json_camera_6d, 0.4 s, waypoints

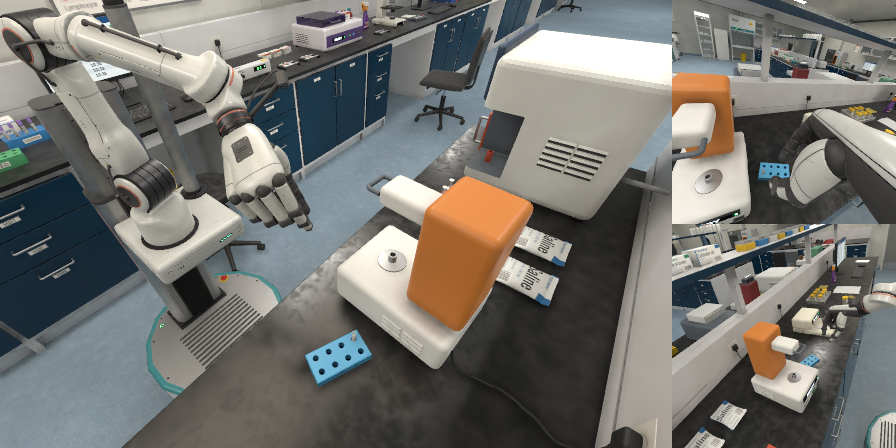R -63 -16 601, 47 66 59, 16 59 -79, 16, tips 21 39 177, 22 90 178, 9 62 106, -14 57 94, -31 55 85. Camera 703, -2 -73 -68
{"arm": {"position": [-0.063, -0.016, 0.601], "rotation": [0.870, -0.463, -0.171, 0.158, 0.590, -0.792], "gripper": 0.016, "thumb": [0.021, 0.039, 0.177], "index": [0.022, 0.090, 0.178], "middle": [0.009, 0.062, 0.106], "ring": [-0.014, 0.057, 0.094], "little": [-0.031, 0.055, 0.085]}}

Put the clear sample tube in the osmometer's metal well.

{"arm": {"position": [-0.033, 0.069, 0.615], "rotation": [0.803, -0.415, -0.428, -0.094, 0.621, -0.778], "gripper": 0.006, "thumb": [0.022, 0.048, 0.175], "index": [0.022, 0.084, 0.177], "middle": [0.009, 0.061, 0.104], "ring": [-0.014, 0.057, 0.092], "little": [-0.030, 0.055, 0.083]}}
